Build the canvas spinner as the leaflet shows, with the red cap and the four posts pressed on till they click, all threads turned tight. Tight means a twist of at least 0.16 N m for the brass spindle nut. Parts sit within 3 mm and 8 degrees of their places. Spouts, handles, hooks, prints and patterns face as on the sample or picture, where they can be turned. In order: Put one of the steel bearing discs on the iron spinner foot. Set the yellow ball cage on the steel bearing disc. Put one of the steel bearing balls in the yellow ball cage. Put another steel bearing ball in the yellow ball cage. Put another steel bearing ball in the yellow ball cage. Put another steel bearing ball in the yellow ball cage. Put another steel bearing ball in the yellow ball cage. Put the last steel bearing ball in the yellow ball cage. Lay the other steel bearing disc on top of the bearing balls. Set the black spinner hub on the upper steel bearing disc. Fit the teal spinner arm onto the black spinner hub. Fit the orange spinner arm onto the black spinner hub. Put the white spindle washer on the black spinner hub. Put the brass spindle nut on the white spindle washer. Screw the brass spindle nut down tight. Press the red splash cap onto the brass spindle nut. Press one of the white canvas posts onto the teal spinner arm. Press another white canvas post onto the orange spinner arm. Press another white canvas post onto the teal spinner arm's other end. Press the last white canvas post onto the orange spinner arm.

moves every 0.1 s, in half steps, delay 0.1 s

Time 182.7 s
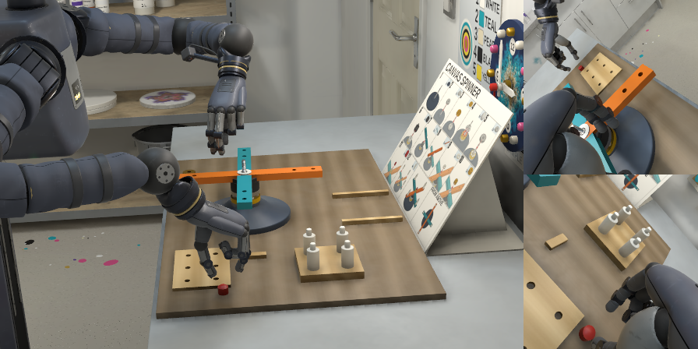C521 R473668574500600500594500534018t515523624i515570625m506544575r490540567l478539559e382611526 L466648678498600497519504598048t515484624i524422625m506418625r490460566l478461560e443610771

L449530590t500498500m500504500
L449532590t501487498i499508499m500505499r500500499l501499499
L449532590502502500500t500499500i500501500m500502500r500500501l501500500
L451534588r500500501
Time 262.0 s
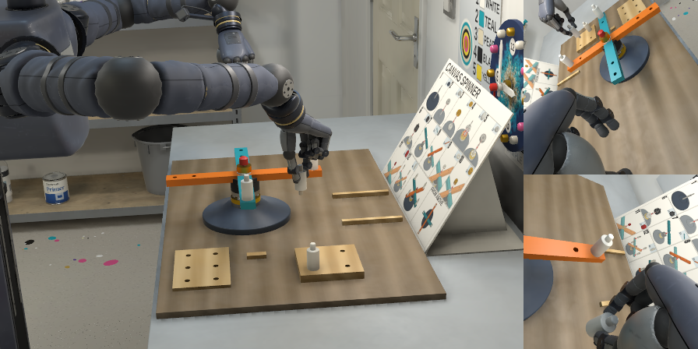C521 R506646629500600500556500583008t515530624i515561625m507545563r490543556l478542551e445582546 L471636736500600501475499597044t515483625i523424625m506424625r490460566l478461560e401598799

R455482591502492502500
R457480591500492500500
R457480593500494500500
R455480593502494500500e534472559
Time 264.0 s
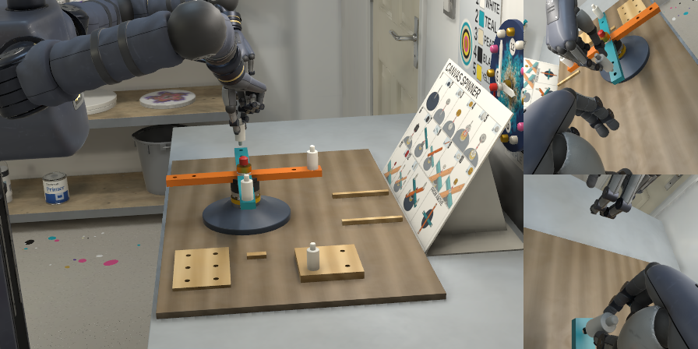C521 R478643689500600500543500590008t515530624i515561625m507545563r490543556l478542551e467571589 L471636736500600501475499597044t515483625i523424625m506424625r490460566l478461560e401598799

R500514500
R500514500
R500514500
R500518500e502504504
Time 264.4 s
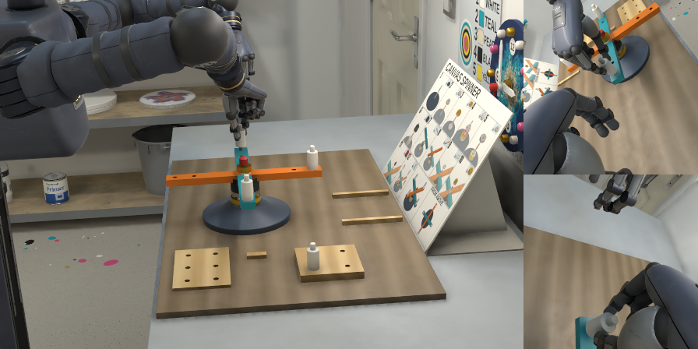C521 R478646689500600502543498590008t515530624i515561625m507545563r490543556l478542551e468574589 L471636736500600501475499597044t515483625i523424625m506424625r490460566l478461560e401598799

R500518500
R500512498
hold
hold
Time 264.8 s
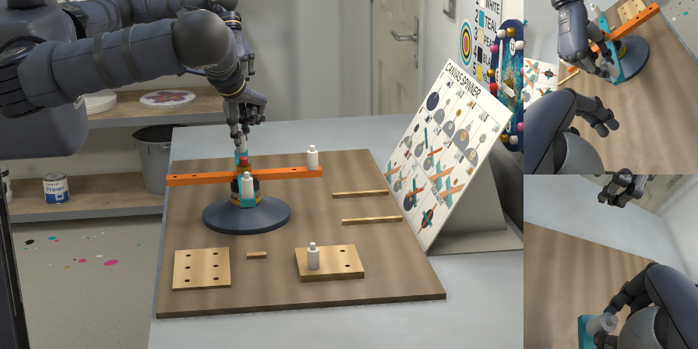C521 R478649689500600502542498591008t515530624i515562625m507545563r490543556l478542551e468575589 L471636736500600501475499597044t515483625i523424625m506424625r490460566l478461560e401597799

hold
Rt503527490i505473488m500500501r500500501l500500501
R500502500t506541479i509461477
R500508502494502499500t507545475i510457472
R500512504490502499500t507545474i510456471m500500499
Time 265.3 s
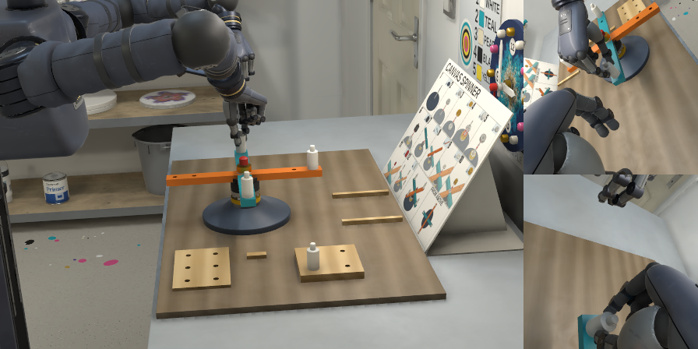C521 R478649689500600502543498590006t515532624i515561625m507545564r490543556l478542551e468575589 L471636736500600501475499597044t515483625i523424625m506424625r490460566l478461560e401598799

R502514504490502499500t506544475r500500499
R502516504l500500499
R500520502t506542476
R500524500
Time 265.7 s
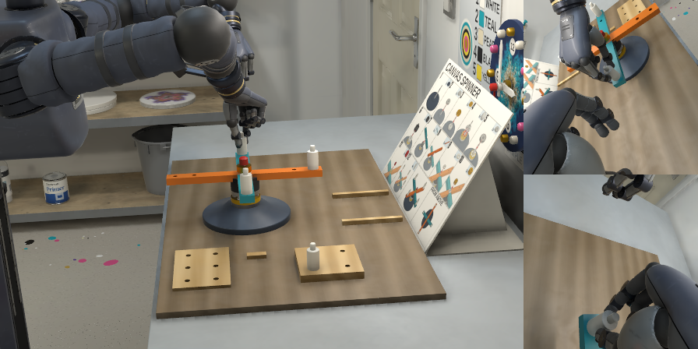C521 R478651689501600496544503590005t515534623i515563625m507545563r490543556l478542551e469574593 L471635735500600501475499597044t515483625i523424625m506424625r490460566l478461560e401597799

R500528500
R500532500
R502532500
hold
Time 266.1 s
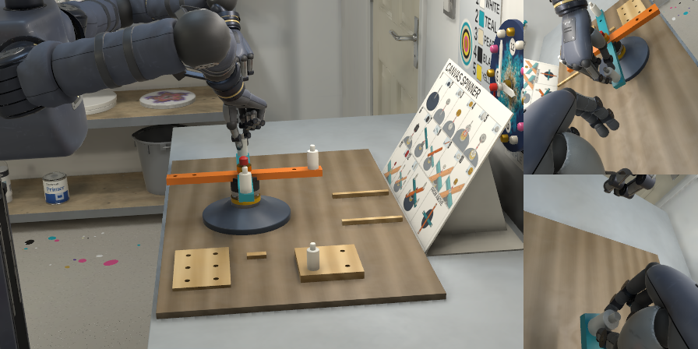C521 R478652689502600497544502590005t514534623i515564625m507545563r490543556l478542551e469575593 L470635735500600501475499597044t515483625i523424625m506424625r490460566l478461560e401597799

hold
R500518502t506536481i509459478
R500506502t505530487i507465484
R500498500500500502500t504524491i506471489
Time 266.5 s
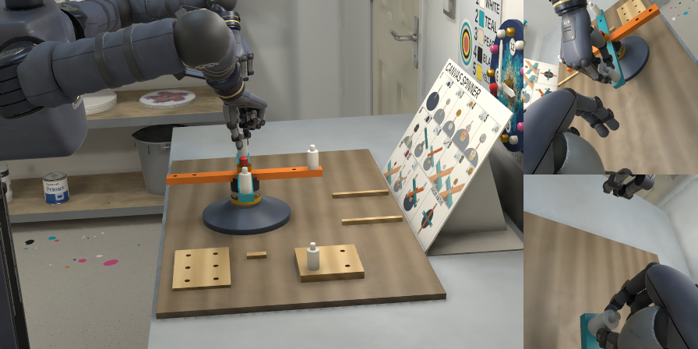C521 R478651689502600497544502590005t514534623i515563625m507545563r490543556l478542551e469575593 L471635735500600501475499597044t515483625i523424625m506424625r490460566l478461560e401598799

R500490498504500502500t503521493i504474491
R500486496508498501500t503519493i504478492
R500484496508498501500t502515496i503484495e496496482
R500490496506500501500t500506499i500495499e497494490
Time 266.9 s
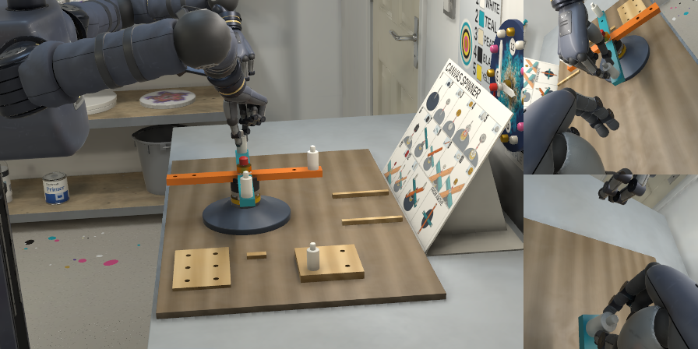C521 R478649689501600500544499590007t515531624i516562626m507545563r490543556l478542551e468575591 L471636736500600500475499597044t515483625i523424625m506424625r490460566l478461560e401598799

Rt499500500i499501500
R500500502t500499499i499502499
Rt500498499i500503499
Rt500497499i500504500
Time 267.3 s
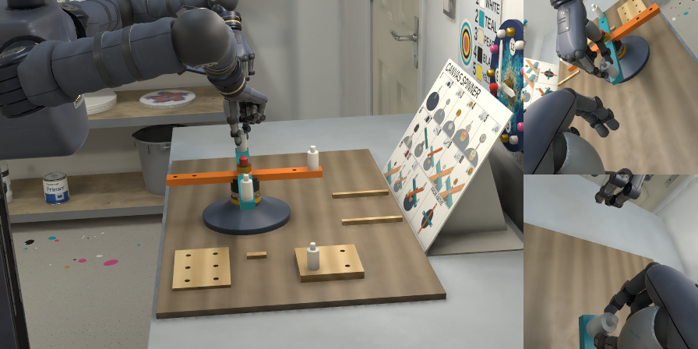C521 R478648689500600502544498590010t514529624i515564625m507545563r490543556l478542551e468574589 L471636736500600501475499597044t515483625i523424625m506424625r490460566l478461560e401597799

Rt501491500i500508500m500499505r500498504l501499504
Rt501493500m500499506r500499504l501499503
Rt501496501i500504500m499500506r500498507l501498506
Rm499500506l500499503
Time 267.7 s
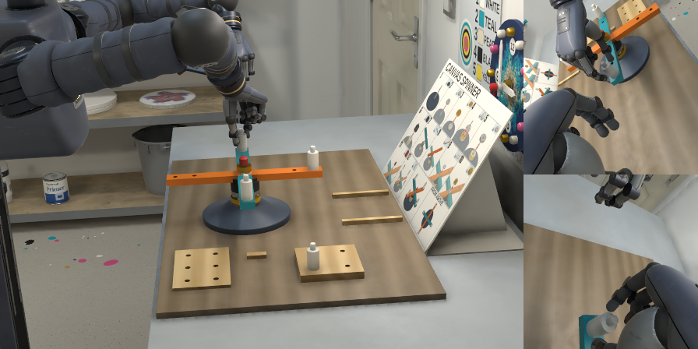C521 R478648689500600502544498590021t515522624i515572625m507544568r490541559l478540554e468574589 L471636736500600501475499597044t515483625i523424625m506424625r490460566l478461560e401597799

Rm500500505r500500504l500500503
Rm500499503r500500502l500500502
Rm500500502r500500502
hold
Rr500500501l501500501
R502498498r500500501
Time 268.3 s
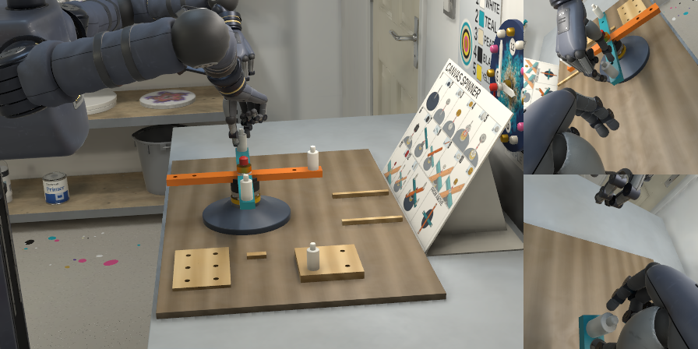C521 R478648689500600502544498590021t515521625i515573625m506543574r490540565l478539558e468574589 L471636736500600501475499597044t515483625i523424625m506424625r490460566l478461560e401597799

R511488489
R524480477
R548484455
R568496435
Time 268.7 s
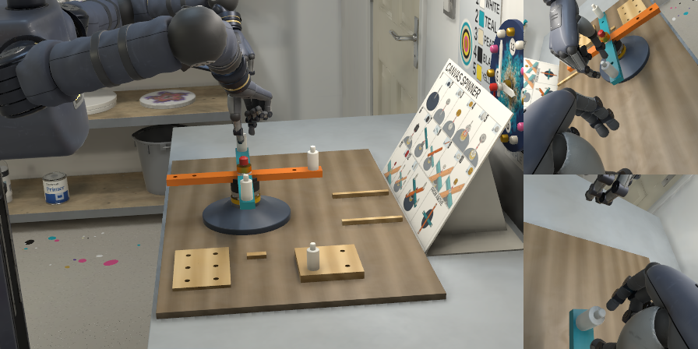C521 R482645685500600502544498590021t515521625i515573625m506544574r490540566l479539559e467573587 L471636736500600500475499597044t515483625i523424625m506424625r490460566l478461560e401597799

R574504422
R570506414
R557506408498500500500e475516436
R544508403e469514433
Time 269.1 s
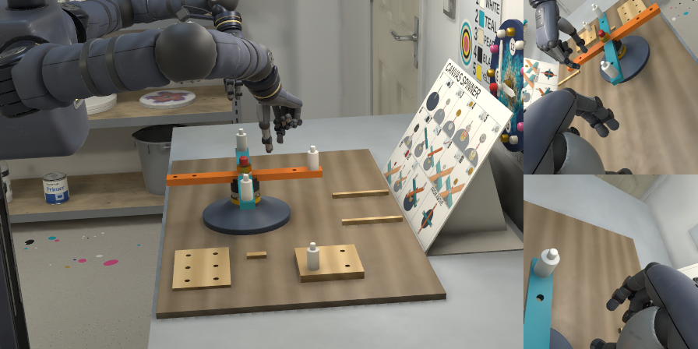C521 R497646668500600502544498590021t515521625i515573625m506544574r490540566l479539559e463576574 L471636735500600501475499597044t515483625i523424625m506424625r490460566l478461560e401597799

R532506398e462520428
R521508393e456526424
R517508392e455522432
R515506392498498500500e451518437
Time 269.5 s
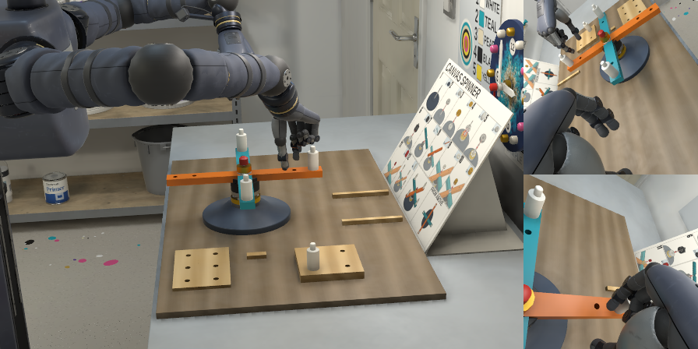C521 R503648645500600502544499590021t515521625i515573625m506544574r490540566l479539559e455581558 L471636736500600500475499597044t515483625i523424625m506424625r490460566l478461560e401598799

R515506392
R513506394
R513508392
R515508392e456512462
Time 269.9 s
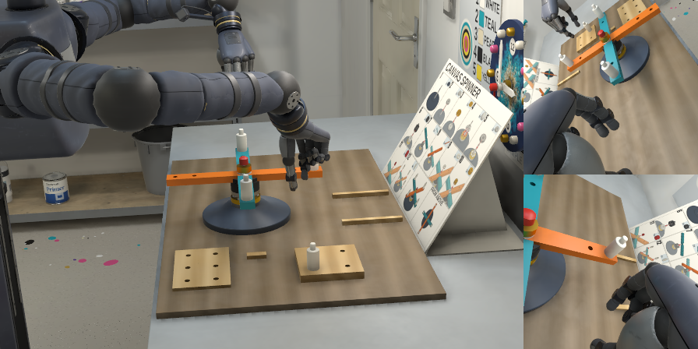C521 R507649622500600501543499590021t515521625i515573625m506544574r490540566l479539559e444586545 L471636736500600500475499597044t515483625i523424625m506424625r490460566l478461560e401598799

R515508392498500500500
R515510394
R514522400
R511530412
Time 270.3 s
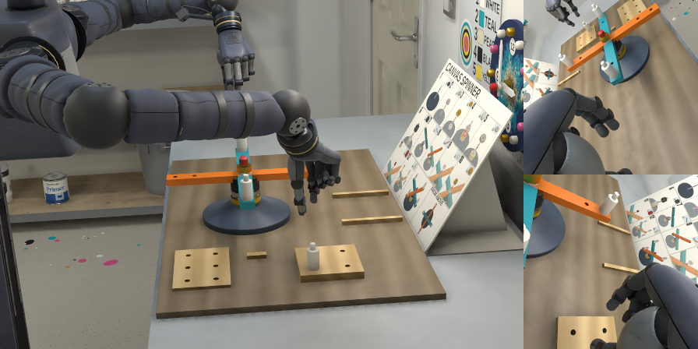C521 R510651598500600501543499590021t515521625i515573625m506544574r490540566l479539559e435589537 L471636736500600500475499597044t515483625i523424625m506424625r490460566l478461560e401598799

R508536443
R503536474
R501522494
hold
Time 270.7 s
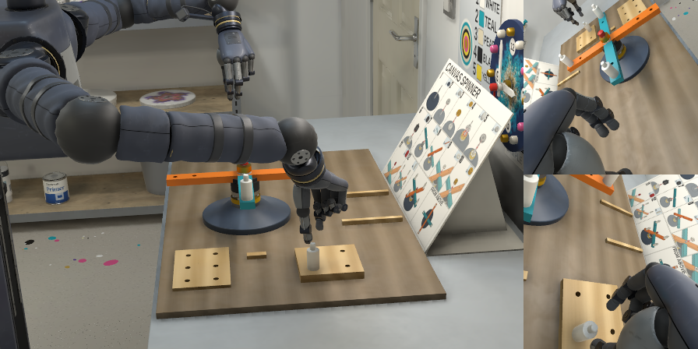C521 R511659587500600501543500590021t515521625i515573625m506544574r490540566l479539559e432593535 L471636735500600501475499597044t515483625i523424625m506424625r490460566l478461560e401598799

hold
R500500500
R500504500
R498514500
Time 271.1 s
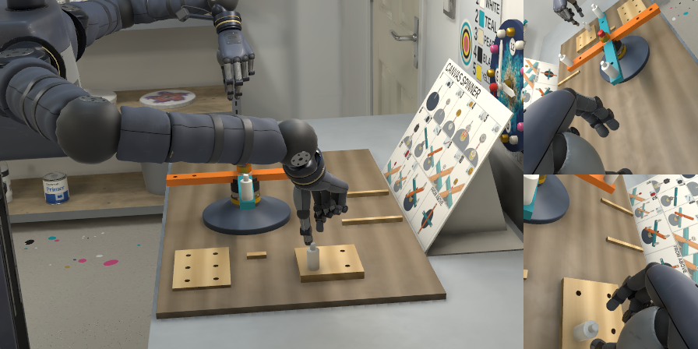C521 R511659588500600500543500590021t515521625i515573625m506544574r490540566l479539559e432593535 L471636735500600501475499597044t515483625i523424625m506424625r490460566l478461560e401598799

R498526500e504502502
R498536498e506502503
R500536498e504506504
R500530500e504514504
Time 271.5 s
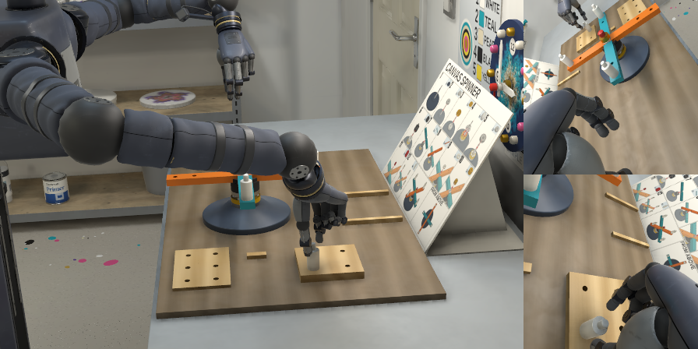C521 R511665587500600500543500590021t515521625i515573625m506544574r490540566l479539559e433594536 L471636736500600501475499597044t515483625i523424625m506424625r490460566l478461560e401598799

R500518500e502510502
R500508500
hold
hold
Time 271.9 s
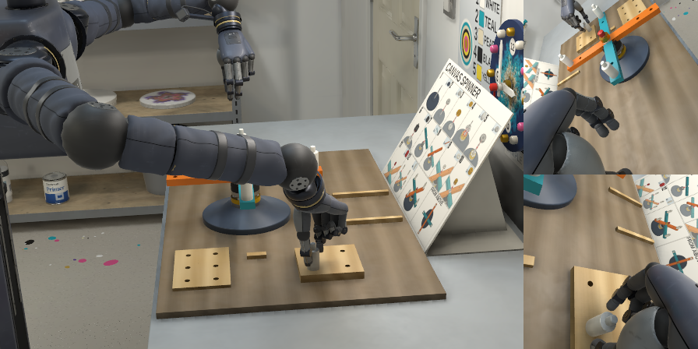C521 R511669587500600500543500590021t515521625i515573625m506544574r490540566l479539559e434596536 L471636735500600501475499597044t515483625i523424625m506424625r490460566l478461560e401597799

Rt500505500i500496500
Rt500506500i500495500
Ri500495500
Rt500505500i500495500
Rt500505500i500495500
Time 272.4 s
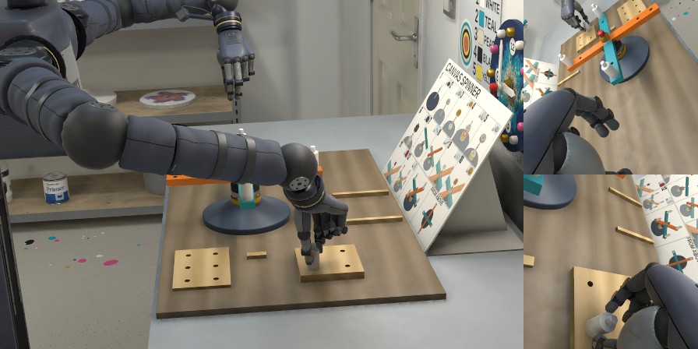C521 R511668587500600500543500590014t515527625i515568625m506544574r490540566l479539559e434596536 L471636735500600501475499597044t515483625i523424625m506424625r490460566l478461560e401597799

Rt500505500i500495500
Rt500505500i500495500
Rt500503499i500496499
Rt500509497i501491497m500500498r500500498l500500499
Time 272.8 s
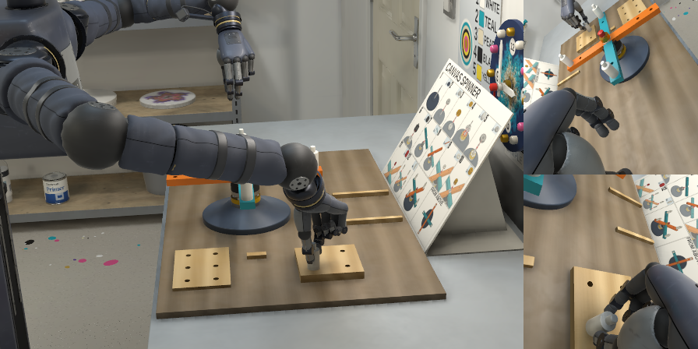C521 R511668587500600500543500590008t515530625i515564626m506544574r490540566l479539559e434596536 L471636736500600501475499597044t515483625i523424625m506424625r490460566l478461560e401597799

Rt501515495i502486495m500500497r500500497l500500497
Rt501516495i502485495m500500497r500500497
Rt502517495m500500497r500500497l501500498
Rm500500497r500500497l501501498
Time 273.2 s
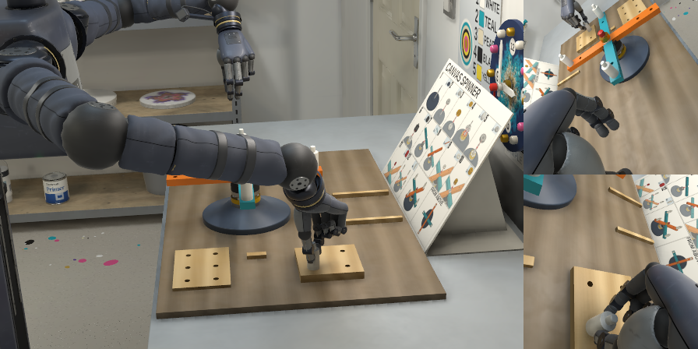C521 R511668587500600500543500590006t515531624i515563625m506544571r490540563l479539556e434596536 L471636736500600501475499597044t515483625i523424625m506424625r490460566l478461560e401597799

Rt502516495m500500497r500500497l501501498
Rm500500497r500500497l500500498
R500498500m500500497r500500497l500500498
R500488500
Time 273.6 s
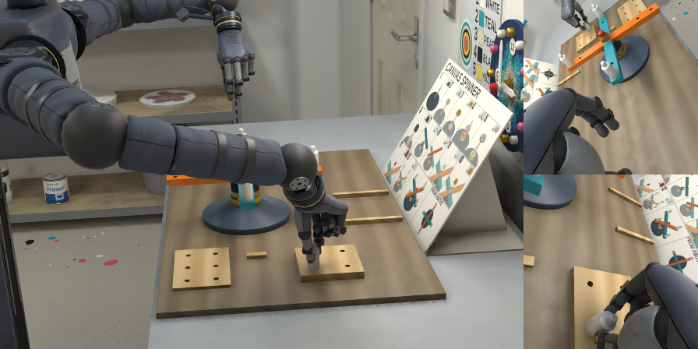C521 R511668587500600500543500590006t515532624i515563625m506544567r490540560l479540554e434596536 L471636735500600501475499597044t515483625i523424625m506424625r490460566l478461560e401597799

R498474500500498500500m500500497r500501498l500501498
R492456501500494500500
R480446504500490500500
R453444509500482500500m500501498r499501499l500501499
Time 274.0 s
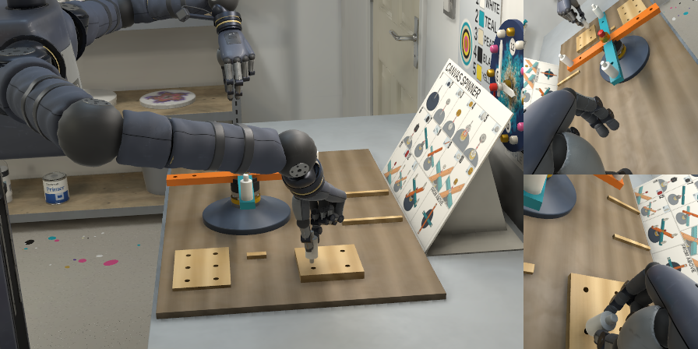C521 R510661588500600500540500591006t515532624i515563625m507544564r491541557l479541552e433594536 L471636735500600501475499597044t515483625i523424625m506424625r490460566l478461560e401597799

R423450516500472500500
R406464524500468500500
R401478532500466502500r500502499e456492482
R408484548500466502500e471490489
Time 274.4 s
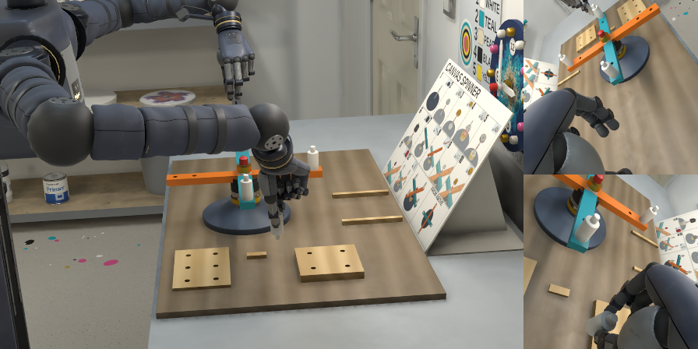C521 R493652592501600500521500598007t515532624i515563625m507545562r490542556l478542551e424592531 L471636735500600501475499597044t515483625i523424625m506424625r490460566l478461560e401597799

R416484565500468502500
R425484576500468502500
R434484583500468500500
R439484587500468500500
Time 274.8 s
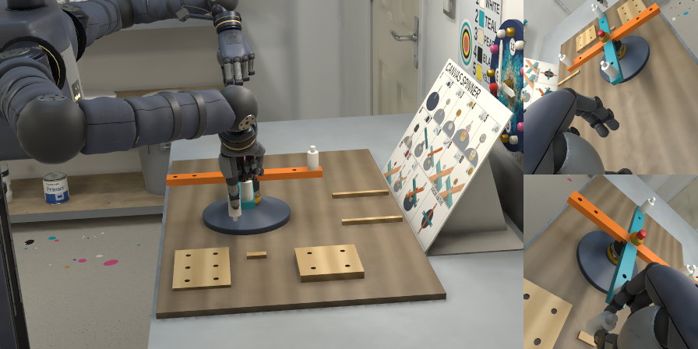C521 R476649606501600500497500600007t515532624i515563625m507545562r490543556l478542551e421591530 L471636736500600501475499597044t515483625i523424625m506424625r490460566l478461560e401598799

R443484588500466502500
R443484590500466502500e560486532
R443484590502468502500e565480542
R443482588502468500500
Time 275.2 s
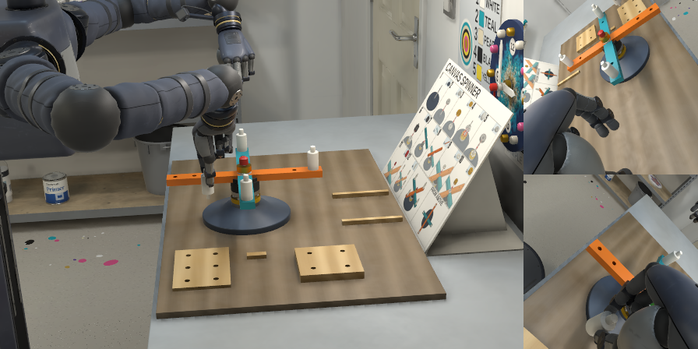C521 R463645626500600499472501596007t515532624i515563625m507545562r490543556l478542551e431589535 L471635735500600501475499597044t515483625i523424625m506424625r490460566l478461560e401597799

R443484588500468500500
R444486584500470500500
R450488578502472502500e563484564
R462494558502480502500
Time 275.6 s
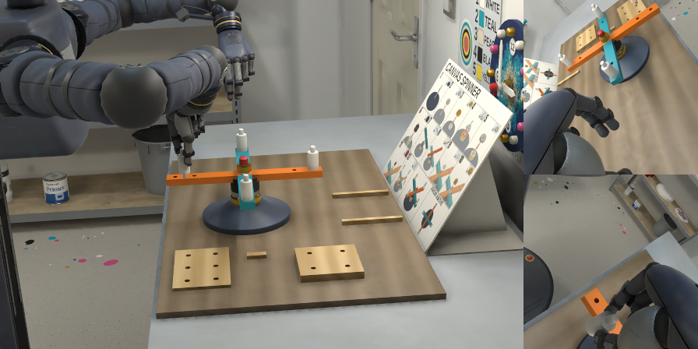C521 R450642644501600499450501587007t515532624i515563625m507545562r490543556l478542551e447585547 L471636736500600501475499597044t515483625i523424625m506424625r490460566l478461560e401597799

R476500537500488500500
R488502515
R496500502
hold
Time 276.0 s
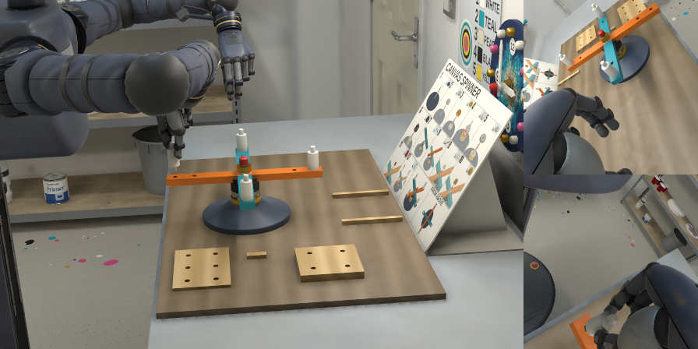C521 R446642651500600499443501582007t515532624i515563625m507545562r490543556l478542551e454583556 L471636736500600501475499597044t515483625i523424625m506424625r490460566l478461560e401597799

hold
R500508504502500502500
R501516506502500504500
R500516504
